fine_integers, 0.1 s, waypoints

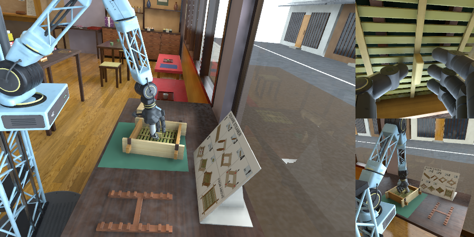R 632 44 65, 25 12 -96, 28 94 19, 31, tips 0 -23 173, 30 36 178, 0 32 178, -30 34 178. Camera 479 -937 663, 23 86 -45, 97 -21 9
63198,4422,6466,4427,28689,2276,3147,0,-2301,17345,3034,3561,17773,0,3176,17784,-3034,3416,17837

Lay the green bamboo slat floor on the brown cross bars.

63085,4369,6267,4422,28696,2222,5530,0,-4765,17475,3034,3583,17772,0,3250,17782,-3034,3563,17835
